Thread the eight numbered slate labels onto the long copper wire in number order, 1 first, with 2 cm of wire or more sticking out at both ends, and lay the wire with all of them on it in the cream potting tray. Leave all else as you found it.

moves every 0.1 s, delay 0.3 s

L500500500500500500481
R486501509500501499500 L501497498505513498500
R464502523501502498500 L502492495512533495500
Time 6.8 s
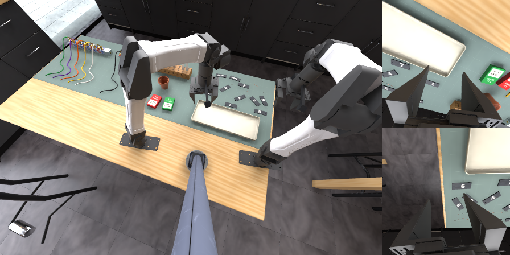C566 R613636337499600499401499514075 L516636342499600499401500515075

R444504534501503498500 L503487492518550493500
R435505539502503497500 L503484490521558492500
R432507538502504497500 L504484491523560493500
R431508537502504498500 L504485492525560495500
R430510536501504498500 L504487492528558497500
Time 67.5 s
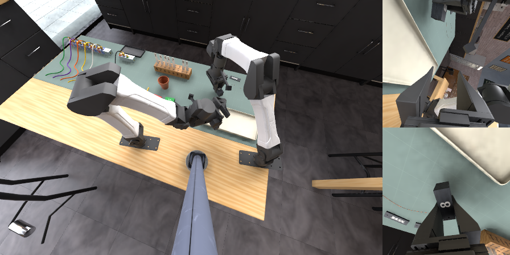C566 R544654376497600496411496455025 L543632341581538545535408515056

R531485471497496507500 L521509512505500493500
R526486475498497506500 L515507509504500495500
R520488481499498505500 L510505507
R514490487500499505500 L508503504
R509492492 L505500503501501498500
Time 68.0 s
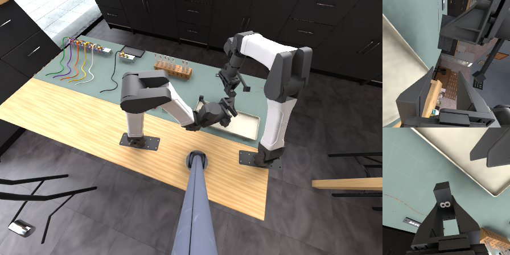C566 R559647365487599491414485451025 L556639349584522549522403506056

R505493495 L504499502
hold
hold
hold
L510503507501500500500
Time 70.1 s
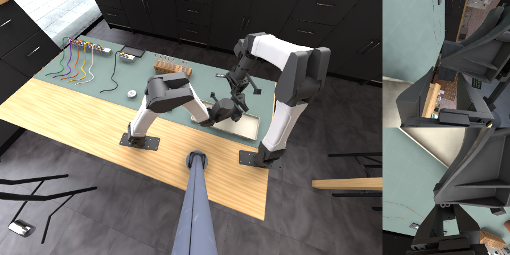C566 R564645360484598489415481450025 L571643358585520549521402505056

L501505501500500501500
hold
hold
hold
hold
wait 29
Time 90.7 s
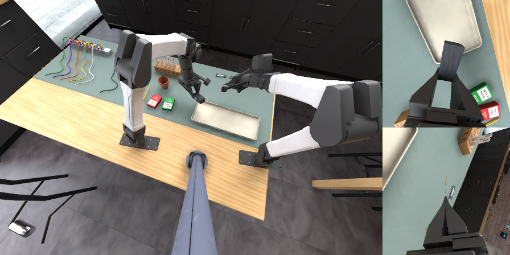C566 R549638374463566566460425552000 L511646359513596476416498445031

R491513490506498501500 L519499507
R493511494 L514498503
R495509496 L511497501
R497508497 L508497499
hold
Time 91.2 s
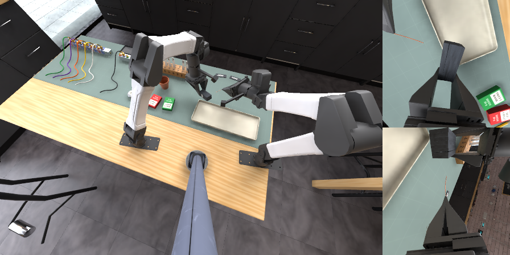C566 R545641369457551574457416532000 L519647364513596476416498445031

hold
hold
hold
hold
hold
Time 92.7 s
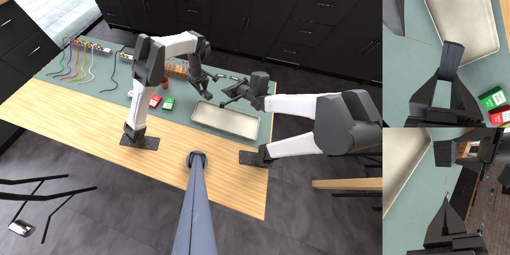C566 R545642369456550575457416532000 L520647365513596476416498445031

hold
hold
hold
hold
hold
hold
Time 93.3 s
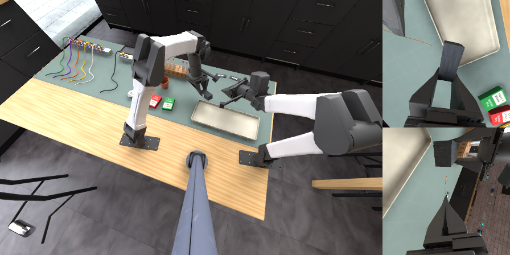C566 R545643369456550575457416532000 L520647365513596476416498445031

hold
hold
hold
hold
hold
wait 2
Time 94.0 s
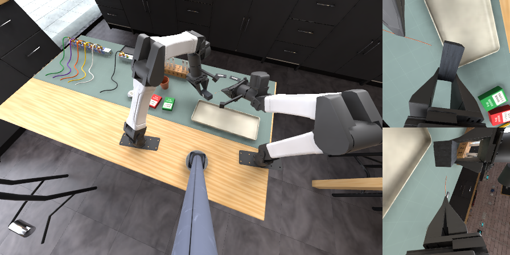C566 R544643369456550575457416532000 L520647365513596476416498445031

hold
hold
hold
hold
hold
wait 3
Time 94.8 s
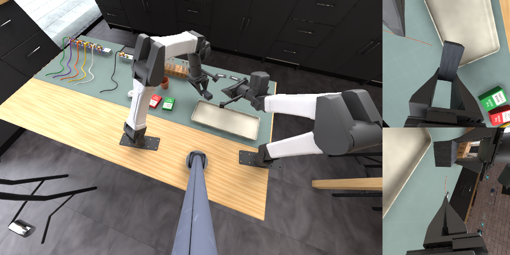C566 R544643369456550575457416532000 L520647365513596476416498445031

hold
hold
hold
hold
hold
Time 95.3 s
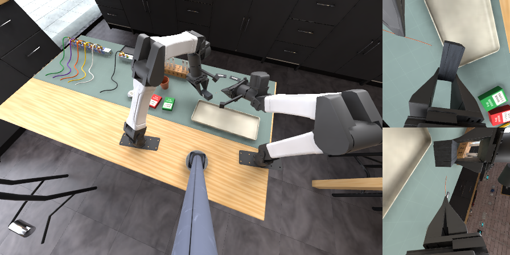C566 R544643369456550575457416532000 L520647365513596476416498445031

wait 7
R495502496501496499500
R492500493502492498500
R491500493503491497500
R492500494502493498500
hold
hold
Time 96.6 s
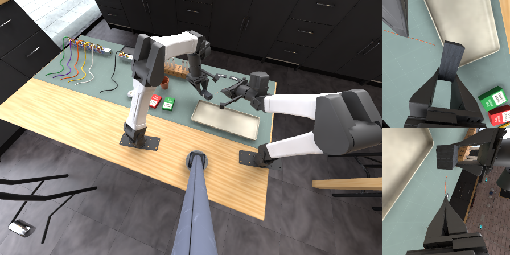C566 R543643368454550573454416528000 L520647365513596476416498445030

hold
hold
hold
hold
hold
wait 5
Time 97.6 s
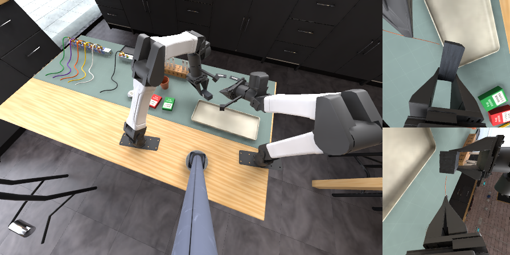C566 R542643367452550572452416526000 L520647365513596476416498445030

hold
hold
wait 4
R497500498501498498500
R497501498502498496500
hold
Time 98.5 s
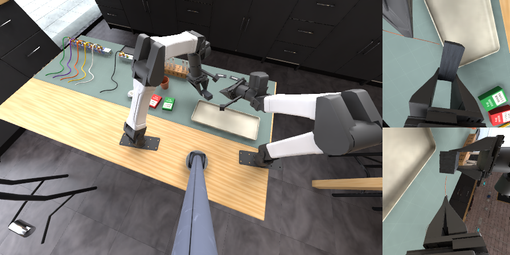C566 R542643367452550572452416526000 L520647365513596476416498445030

R498501499
hold
hold
hold
hold
hold
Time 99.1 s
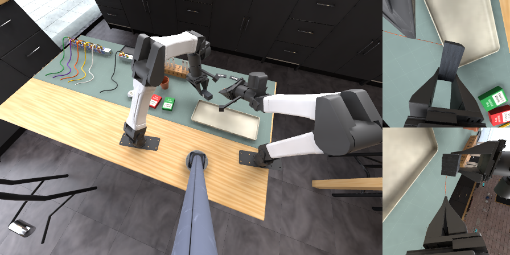C566 R542643366452550572450417524000 L520647365513596476416498445031

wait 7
R500500500
hold
R501498500499501502500
R501497500498502504500
hold
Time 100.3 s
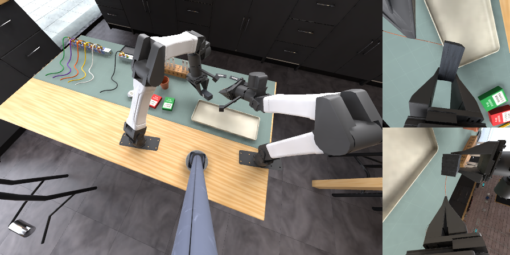C566 R542643366452550572449417524000 L520647365513596476416498445031

R501498500
hold
hold
hold
hold
hold
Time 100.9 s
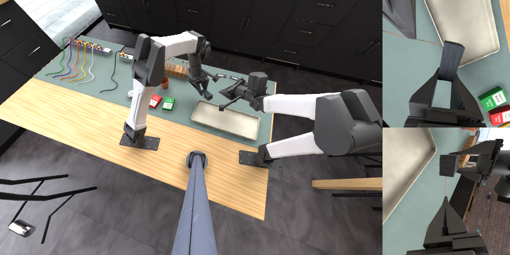C566 R542643366452550572452416526000 L520647365513596476416498445031

hold
hold
hold
hold
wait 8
R501498500499500502500
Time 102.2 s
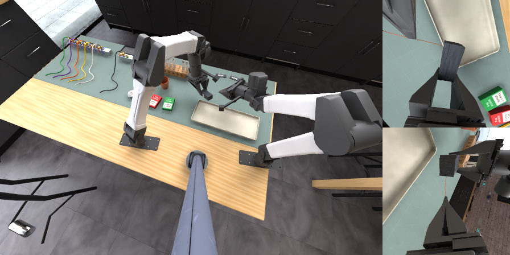C566 R542643366452550572452416526000 L520647365513596476416498445031

hold
hold
hold
hold
hold
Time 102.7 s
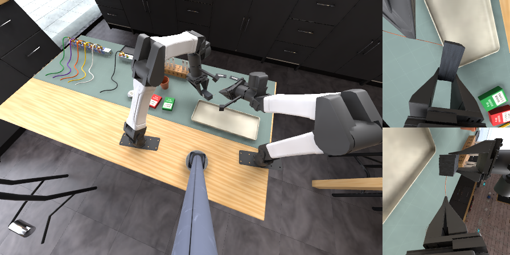C566 R542643366451550572453416526000 L520647365513596476416498445030

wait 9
R498499498
R495499497500499501500
R494499497500498501500
R494499497
R495499497
hold
hold
hold
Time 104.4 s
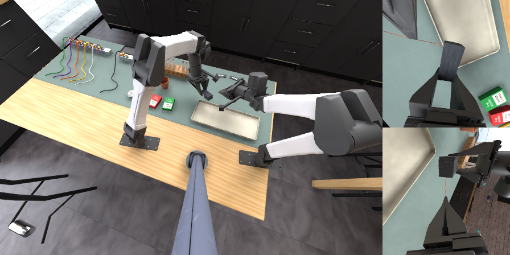C566 R541642366450550571453416526000 L520647365513596476416498445030

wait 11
R495499497500499501500
R492499496500498501500
R490499494500497501500
R490499494500497500500
R489499494500497500500
R489499494500497501500
R490499494500497501500
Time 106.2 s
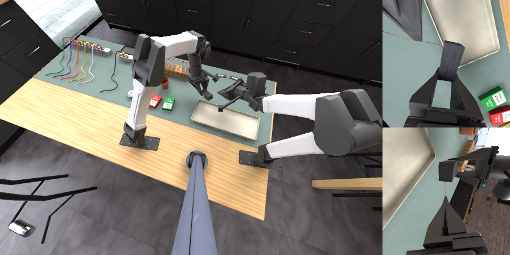C566 R539642365449550570453416525000 L520647365513596476416498445030

R491499495500497501500
R493499496
hold
hold
hold
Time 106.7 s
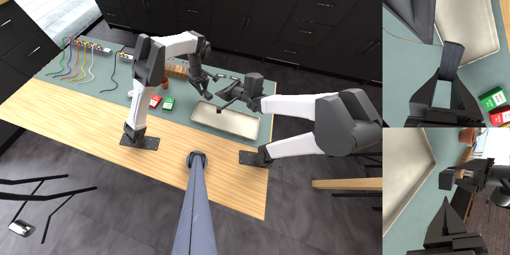C566 R535642362446550568452416523000 L520647365513596476416498445030

hold
hold
hold
hold
hold
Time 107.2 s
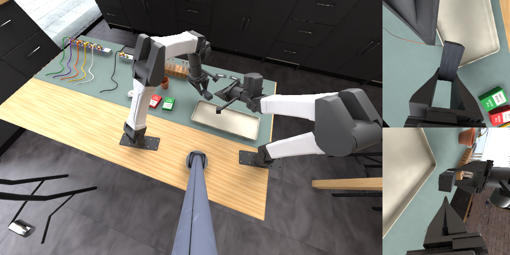C566 R535642362445550568452416523000 L520647365513596476416498445030

hold
hold
hold
hold
hold
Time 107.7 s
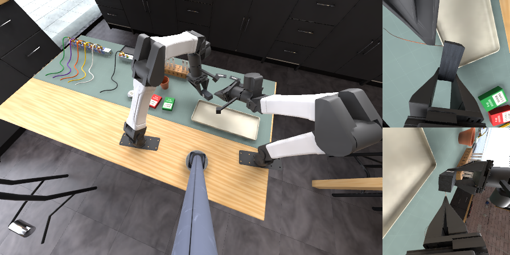C566 R535642362445550568452416523000 L520647365513596476416498445030

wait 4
R496500498501499499500
R495501497501498498500
R494501497502498497500
R494501497
R495501497501498498500
hold
hold
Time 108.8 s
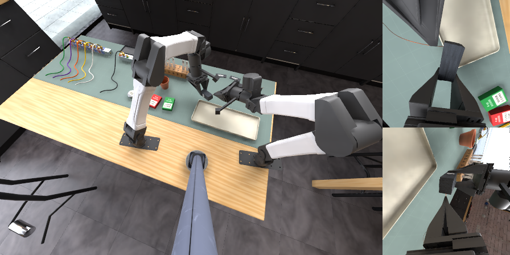C566 R534643362446550568450416522000 L520647365513596476416498445030

hold
hold
hold
hold
hold
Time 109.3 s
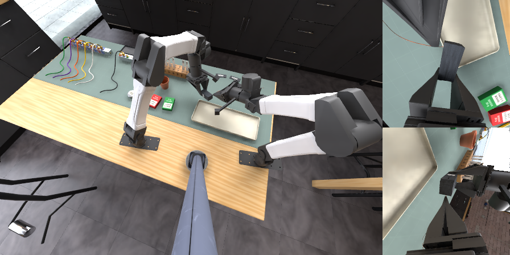C566 R533643361446550567449417521000 L520647365513596476416498445030

hold
R498500498500499500524
hold
hold
hold
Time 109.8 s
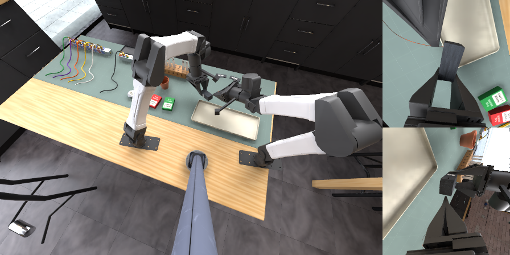C566 R533643361446550567449416521000 L520647365513596476416498445030

R499500500
R506499509
R514498519
R520497526500500500500
R522497527
R517497521
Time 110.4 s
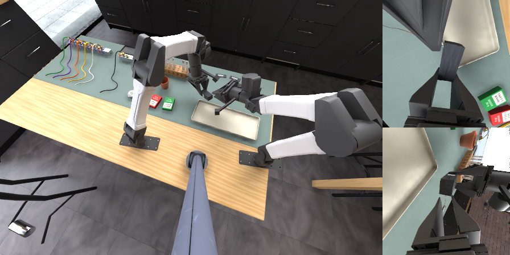C566 R533643362445550567449417521024 L520647365513596476416498446030

R512499515
hold
hold
hold
R501500502
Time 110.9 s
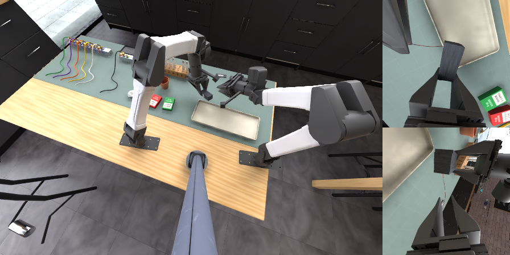C566 R541642371446550568449416520024 L520647365513596476416498446030

hold
hold
hold
hold
hold
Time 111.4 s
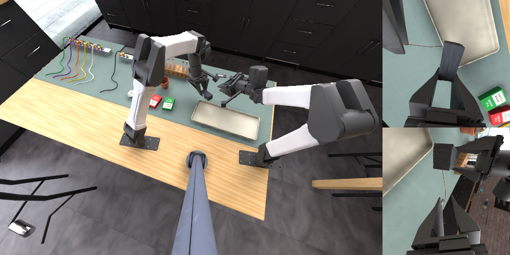C566 R541642372446550568449416520024 L520647365513596476416498446030

hold
hold
hold
hold
hold
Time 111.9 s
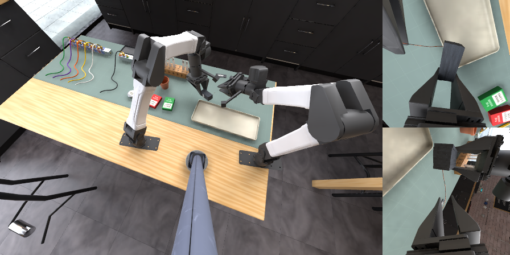C566 R541642372446550568449416520024 L520647365513596476416498446030

hold
hold
hold
hold
hold
